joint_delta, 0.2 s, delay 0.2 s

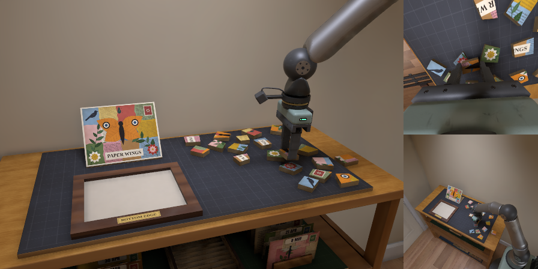R joints 14 24 -6 112 4 43 -13, 482 -148 62, 1 0 -100, -16 -99 0, 43. Torso joints 471. Base. Camera 942 545 449, -28 -87 -40, -95 30 1

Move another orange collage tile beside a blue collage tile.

R554479533569477455320497
